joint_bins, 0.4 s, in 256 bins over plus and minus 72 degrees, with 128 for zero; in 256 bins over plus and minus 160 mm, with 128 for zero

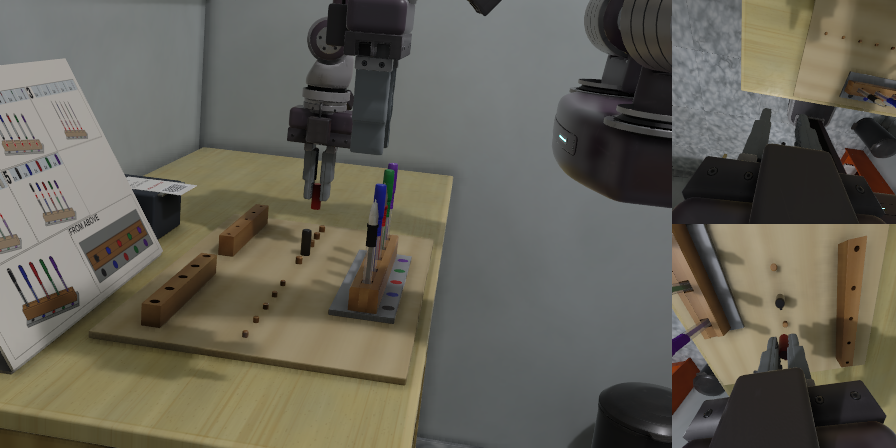R joints -7 36 32 83 0 28 -84, 474 -137 97, 1 0 -100, 100 1 1, 14. L joints 25 -2 34 106 0 42 -24, 346 320 256, 0 0 -100, 1 -100 0, 34. Torso joints 763. Base. Camera 256 1071 369, 15 -96 -25, -98 -17 9

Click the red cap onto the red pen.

116 108 128 143 128 132 140 0 128 128 128 128 128 128 128 92 128 128 128 128
